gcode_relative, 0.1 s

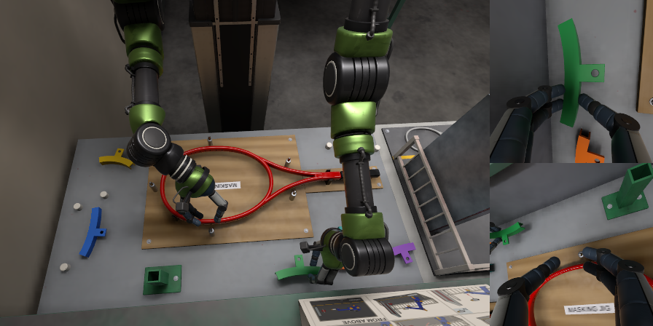R 423 -99 141, 44 16 -88, -13 -96 -23, 31, tips 0 -25 145, 12 24 147, -12 24 147. L 554 173 47, 29 -22 -93, -94 11 -31, 17, tips 0 17 145, 12 -17 147, -12 -16 147. Base. Camera 628 -35 825, -46 5 -89, 7 100 2

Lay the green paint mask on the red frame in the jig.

T1 G91 G1 X-0.5 Y0.1 Z0.2 A0.0 B0.0 C0.0 S32.2
T2 G91 G1 X-21.4 Y-12.4 Z10.2 A0.2 B-0.3 C0.0 S2.1
